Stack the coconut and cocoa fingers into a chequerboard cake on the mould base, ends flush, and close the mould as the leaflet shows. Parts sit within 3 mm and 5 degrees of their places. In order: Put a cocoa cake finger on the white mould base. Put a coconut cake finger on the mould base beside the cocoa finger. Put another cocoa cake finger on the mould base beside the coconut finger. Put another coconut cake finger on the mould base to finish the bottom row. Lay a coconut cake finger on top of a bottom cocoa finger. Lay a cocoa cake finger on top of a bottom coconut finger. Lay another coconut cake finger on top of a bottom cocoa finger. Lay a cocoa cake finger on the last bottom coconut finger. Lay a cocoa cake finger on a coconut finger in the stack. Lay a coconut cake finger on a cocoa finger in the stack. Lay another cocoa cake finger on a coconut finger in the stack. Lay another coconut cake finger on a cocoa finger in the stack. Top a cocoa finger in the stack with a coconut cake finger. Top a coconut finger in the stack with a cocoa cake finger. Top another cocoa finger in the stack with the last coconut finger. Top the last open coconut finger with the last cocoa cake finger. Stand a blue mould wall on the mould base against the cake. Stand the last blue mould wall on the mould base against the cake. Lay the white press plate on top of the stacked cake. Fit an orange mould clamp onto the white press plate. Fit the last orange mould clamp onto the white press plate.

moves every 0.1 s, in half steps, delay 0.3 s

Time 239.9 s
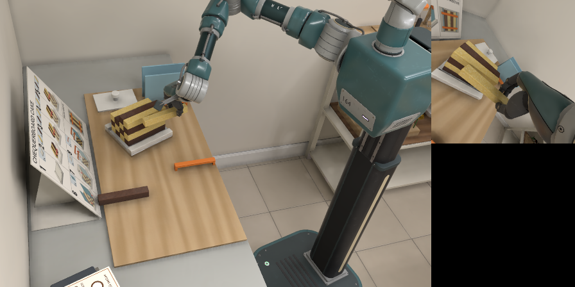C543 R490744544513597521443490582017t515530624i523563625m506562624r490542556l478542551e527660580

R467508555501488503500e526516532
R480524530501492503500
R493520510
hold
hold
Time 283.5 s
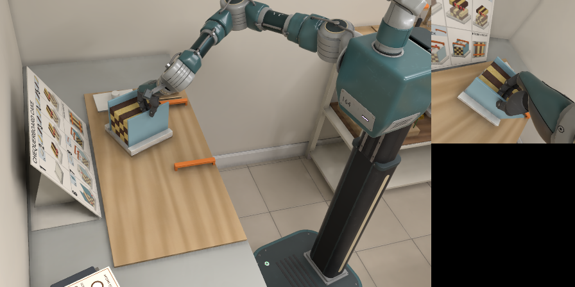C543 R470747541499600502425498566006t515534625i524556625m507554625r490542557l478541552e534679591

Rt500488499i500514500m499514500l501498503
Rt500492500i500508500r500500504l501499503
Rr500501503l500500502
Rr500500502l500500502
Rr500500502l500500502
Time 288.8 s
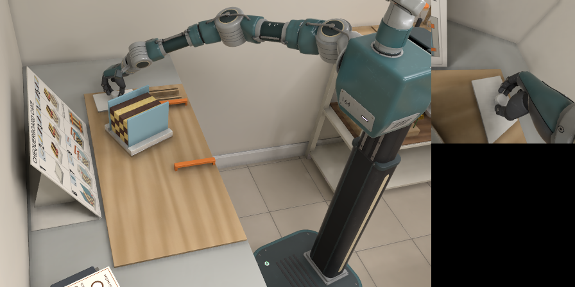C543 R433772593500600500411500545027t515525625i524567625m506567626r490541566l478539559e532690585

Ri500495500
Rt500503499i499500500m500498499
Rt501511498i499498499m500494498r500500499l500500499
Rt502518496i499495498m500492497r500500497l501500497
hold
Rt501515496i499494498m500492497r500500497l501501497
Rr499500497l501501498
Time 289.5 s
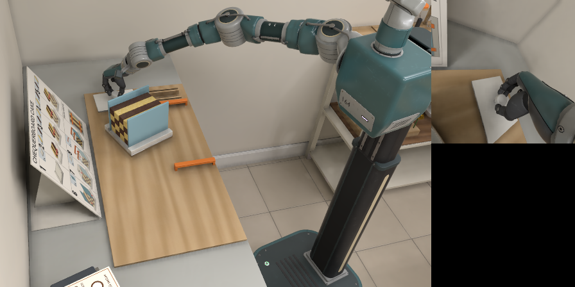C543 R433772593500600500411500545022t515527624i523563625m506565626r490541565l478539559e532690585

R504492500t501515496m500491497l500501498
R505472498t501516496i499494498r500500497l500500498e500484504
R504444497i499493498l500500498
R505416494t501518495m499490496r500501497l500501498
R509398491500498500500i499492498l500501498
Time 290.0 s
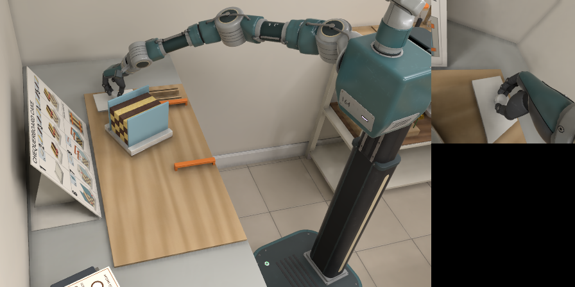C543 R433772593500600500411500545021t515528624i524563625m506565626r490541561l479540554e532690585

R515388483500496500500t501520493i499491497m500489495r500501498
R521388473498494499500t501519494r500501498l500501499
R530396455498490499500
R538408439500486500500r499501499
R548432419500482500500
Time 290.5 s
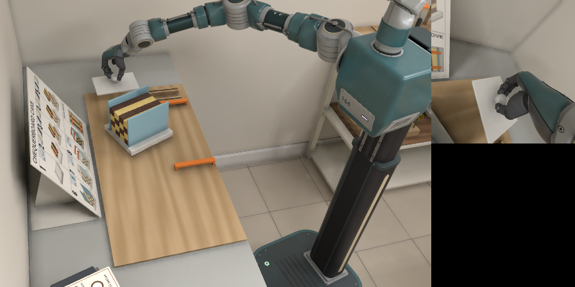C543 R435749591499600500410499543020t515529624i524562625m506565626r490542557l478541552e537679594

R557456408499478497500
R560476401499476497500
R561490399500476500500
R558498401500478500500
R553500410498480499500e497494501
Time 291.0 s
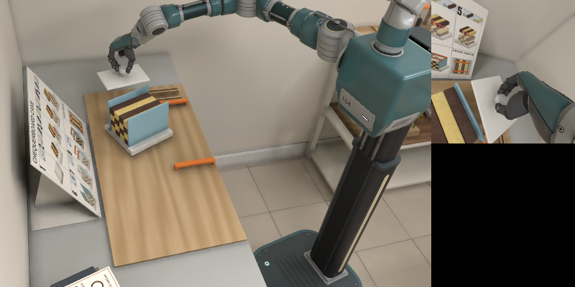C543 R446730573500600500404499529020t515528624i524562625m507565625r490543556l478542551e544673602

R542506432499484497500
R528510454498488499500
R516510477
hold
hold
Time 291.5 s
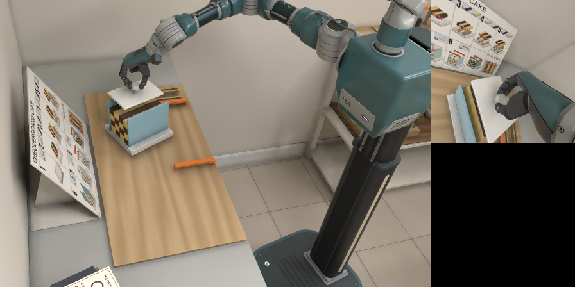C543 R459731552500600500401500513020t515528624i524562625m507565625r489543556l478542551e546672604

hold
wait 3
R502498501
hold
hold
hold
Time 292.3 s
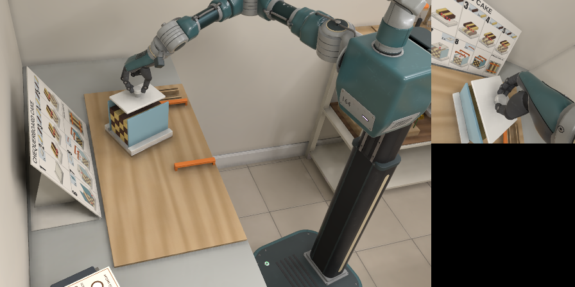C543 R460732550500600499401500511020t515528624i524562625m507565625r489543556l478542551e546672603

R504504497504502502500
R505510496506504501500
R505514494
R504508497
R503504499
hold
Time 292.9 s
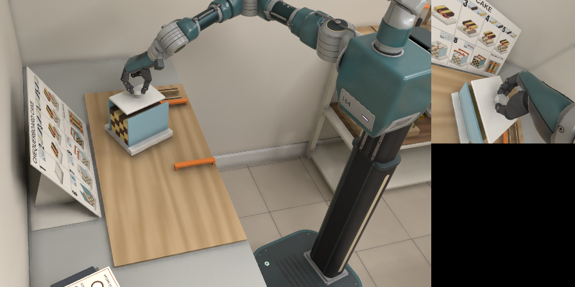C543 R460733550500600502401499512020t515528624i524562625m507565625r489543556l478542551e545673603

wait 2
R503498499
R503502499
R503508499
R503510499
R503508499
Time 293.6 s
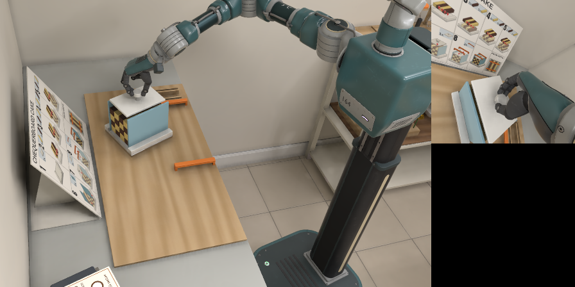C543 R460735550500600502401499513020t515528624i524562625m507565625r489543556l478542551e545673602

R503508499
R505510498
R505510498
R503508499
R503508499
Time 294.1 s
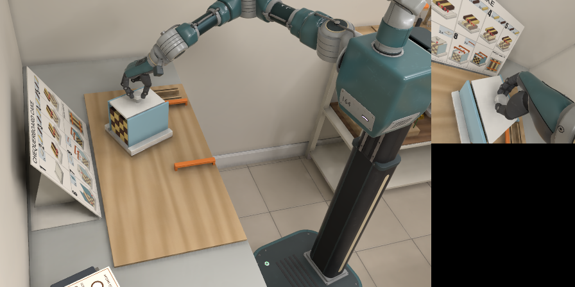C543 R460738550500600502401500513020t515528624i524562625m507565625r489543556l478542551e544673602

R503510499502500501500
R503510499
R503506499
R503498499t502520494i498493498m499489496
hold
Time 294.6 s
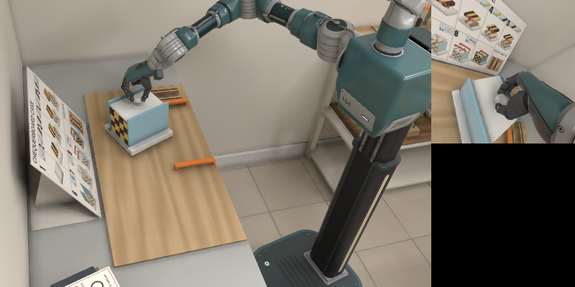C543 R460741550500600502401499513020t515528624i524562625m507565625r489543556l478542551e544674602

hold
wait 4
R504496500
hold
R505494498
R506496496
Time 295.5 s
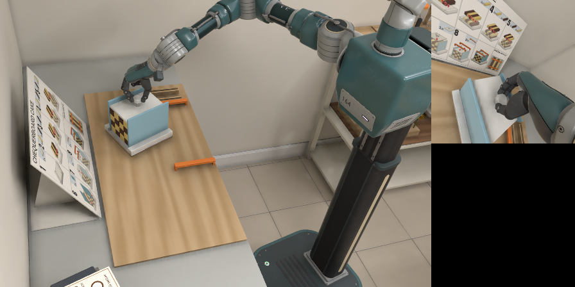C543 R460741550499600503401499513020t515529624i524562625m506565626r489543556l478542551e544674602

hold
R505500498
hold
hold
hold
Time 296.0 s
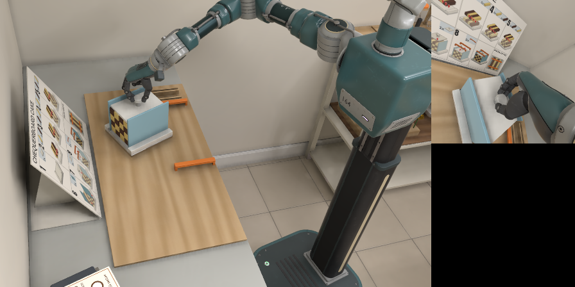C543 R460741550499600503401499513020t515529624i524562625m506565626r489543556l478542551e544674602

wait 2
R503498499t501510498i499496499m500494498
Rt500501500i500499500m500499500
Rt500499500i500501500m500501500
Rt500499500i500502500m500502500
Rt500498500i500502500m500502500
Rt500498500i500503500m500503500
Rt500493500i500508500m500507500r500499502l501498502
Rt500494500m500505499r500498506l501497503
Rt500496500l500498505
Ri500502500
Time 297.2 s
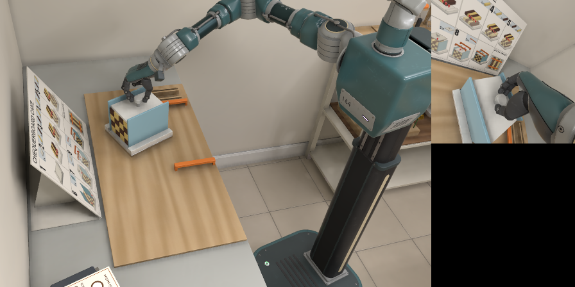C543 R460741550499600503401499513028t515525625i524566625m506569626r489543556l478542551e544674602

Rr500500502l500500503
Rr500500502
Rl501500502
Rr500500502
R503490499r500500502l501500502
R503476499
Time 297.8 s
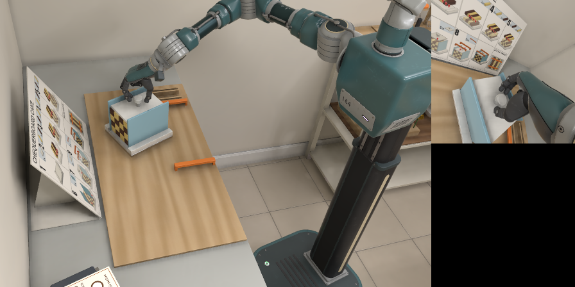C543 R460741550499600503401499513038t515520625i524573625m506573625r490541564l478539557e544674602

R506462501500502500500r500500501
R512456508500508500500
R523468521500516500500
R534488534500524500500
R543506543498532499500
R547514549499536502500
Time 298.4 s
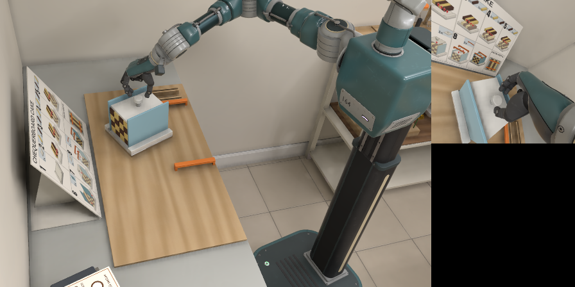C543 R461735550500600503401499515038t515520625i524573625m506573625r490541566l479539559e545673603

R549518550499536502500
R550518548500536500500
R550518548500538500500
R549518550500538500500
R549516550500536500500
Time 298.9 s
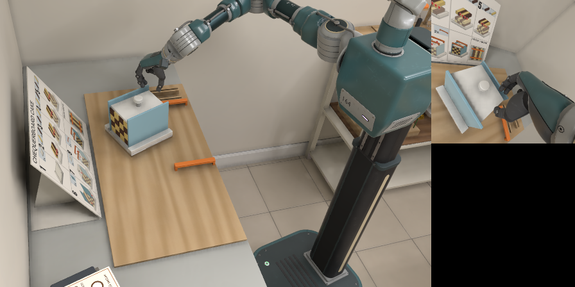C543 R471736561499600502409499541038t515520625i524573625m506573625r490541566l479539559e552671608

R549516550500536500500
R550518548500536500500
R549520550498538499500
R549524550498538499500
R549530550500538500500
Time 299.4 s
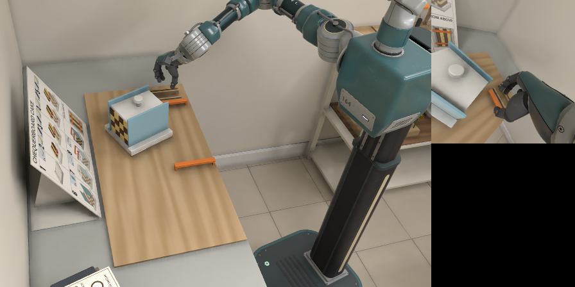C543 R483741574500600501427499569038t515520625i524573625m506573625r490541566l479539559e559670613

R550544548502536501500
R548560547500534500500
R540574541500530500500
R530580529500522500500
R517574515502512501500
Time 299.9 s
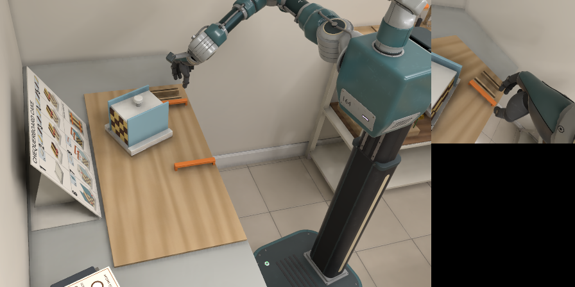C543 R495748587500600500454500589038t515520625i524573625m506573625r490541566l479539559e564668615

R510558507502506501500
R506536501
R504516500
hold
R503498499
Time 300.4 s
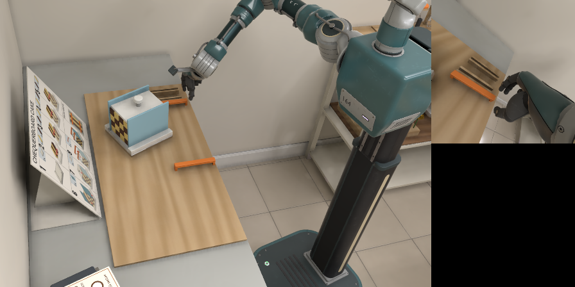C543 R501767594500600500470500595038t515520625i524573625m506573625r490541566l479539559e560670613

hold
hold
R501514503
R500528504
R501534503498500499500
R501526498
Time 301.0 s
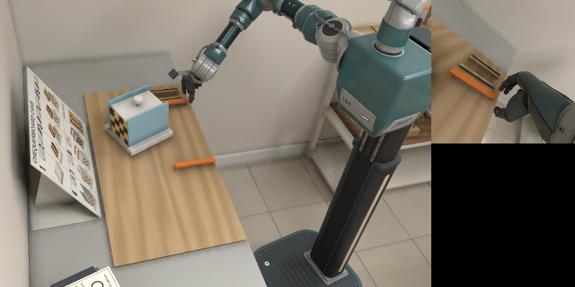C543 R501770595500600500470500595038t515520625i524573625m506573625r490541566l479539559e559671613

R503516495
R505506489501502503500
R506502483501508503500
R507500479500516500500
R505498473500520500500
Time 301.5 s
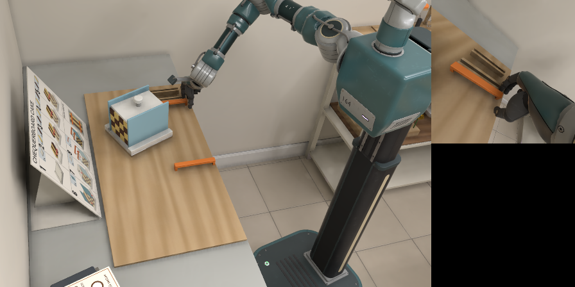C543 R501776595500600499470501596038t515520625i524573625m506573625r490541566l479539559e556674611

R504498471500524500500
R503498468500524500500e473508482
R501498471500524500500
R500496473500522500500
R504500475500520500500
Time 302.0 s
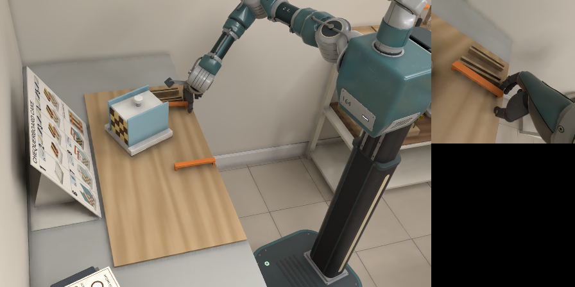C543 R502777589500600500486500599038t515520625i524573625m506573625r490541566l479539559e552676608

R501498480500516500500
R501500485500512500500
hold
R502498496500502500500
hold
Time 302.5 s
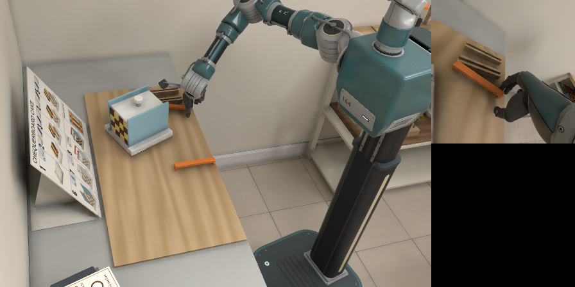C543 R502777583500600500504500600038t515520625i524573625m506573625r490541566l479539559e547679604

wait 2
R492498507500502500500
R479496514
R461492514502502501500
R452490509
R467492503
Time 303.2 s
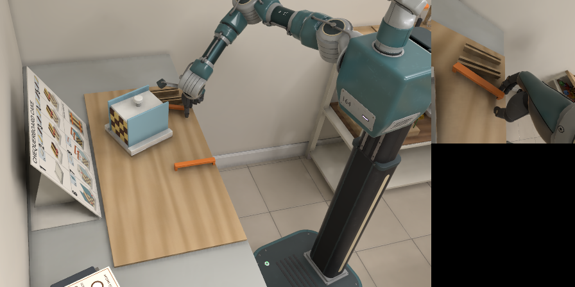C543 R500777583500600500506500600038t515520625i524573625m506573625r490541566l479539559e546679603

R488496501
hold
hold
hold
hold
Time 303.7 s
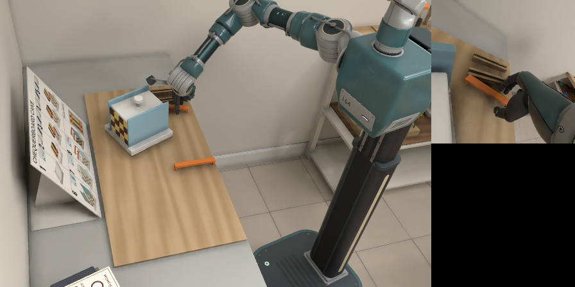C543 R492775585500600500507500600038t515520625i524573625m506573625r490541566l479539559e544680601

R503500504t500506500i500495500m500495500
R504500506
Rt500506500i500495500m500495500
R502498501497500501500t500505500i500495500m500495500
Rt500505500i500495500m500495500
Rt500505500i500495500m500495500
Rt500505500i500494500m500495500
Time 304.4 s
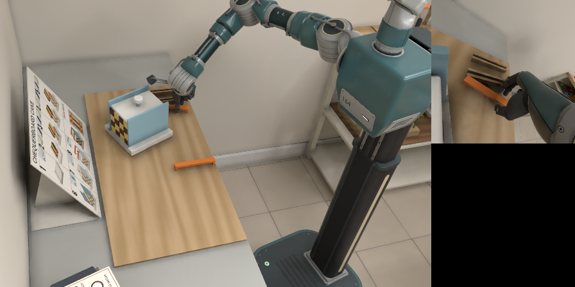C543 R492776586500600500507500600028t515526625i524568625m506569625r490541566l479539559e544680601

Rt500505500i500495500m500495500
Rt500505500i500494500m500495500
Rt500502499i500498499m500500499
Rt500507498i499497499m500498499
R503500499t501512496i499495498m500496498r500500497l500500498
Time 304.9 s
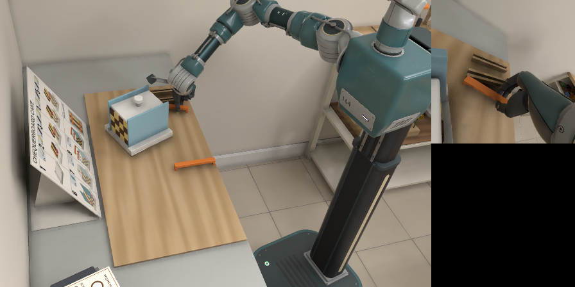C543 R492776586500600499507501600014t515532625i524561626m506561625r490541566l479539559e544680601

Rt501515496i498493498m500494498l501500497
Rt501513496r500500497
Rt501513496m499493498r500500497l501501497
Rt502513496
Ri499492497r500500497l500500498
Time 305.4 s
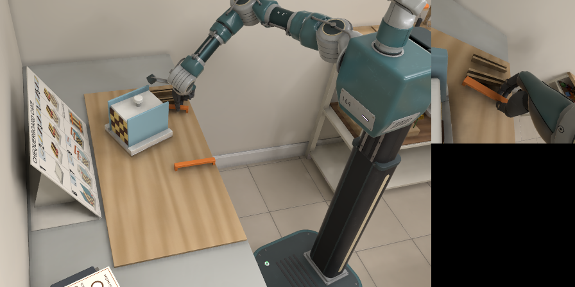C543 R492776586500600499507501600012t515534624i524560626m507561625r490541564l479539558e544680601

R503494499m500494497r500501497l500500498
R503474499
R503446499i499493498r500501497l500501498
R503418499
R502400496500498500500
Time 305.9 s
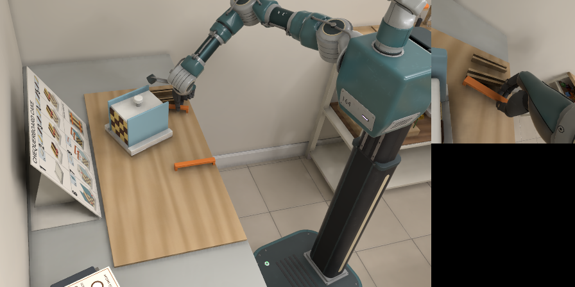C543 R492775586500600499507501600011t515534625i524560625m506560625r490541560l479539554e544680601

R498390495500494500500r500501499l500501499
R495386493501490498500
R489386487501482498500
R484392483500472500500
R479408480500466500500
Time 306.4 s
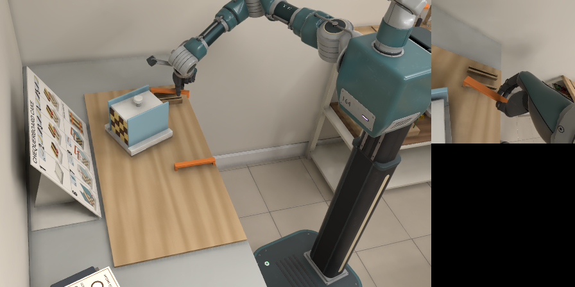C543 R492755585499600499505501600011t515534625i524560626m506560625r490542557l478541552e550674607

R475426478500462500500
R474444476500460500500
R474458476500460500500
R476472476500460500500
R474480476500460500500
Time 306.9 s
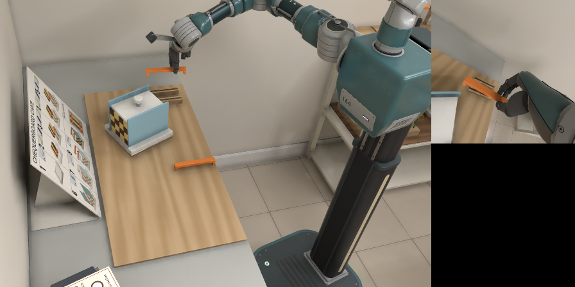C543 R487730581500600499480500598011t515534625i524560626m506560625r490542557l478541551e554670610

R474486476500460500500
R473490477499460502500
R475496478499460502500
R475502478500460500500
R476504476500460500500
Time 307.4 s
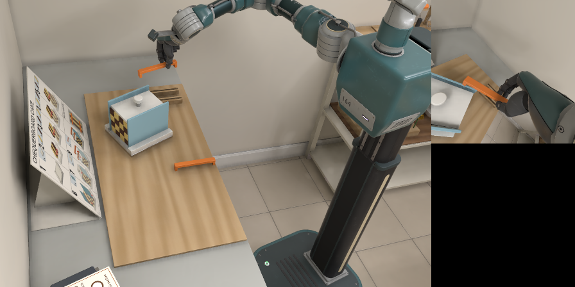C543 R480723575501600500447501585011t515534625i524560626m506560625r490542557l478541551e554670610

R474506476497458501500
R474506476497458501500
R475508478500460500500
R476510476500460500500
R474510476499460502500
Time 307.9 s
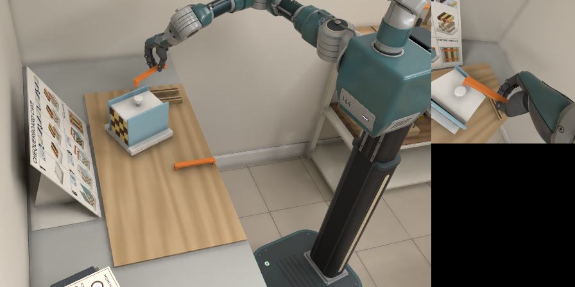C543 R472723569501600499420501560011t515534625i524560626m506560625r490542557l478541551e555670610

R474508476499460502500
R476508476500460500500
R475508478500460500500
R475508478499460502500
R476508476497460501500
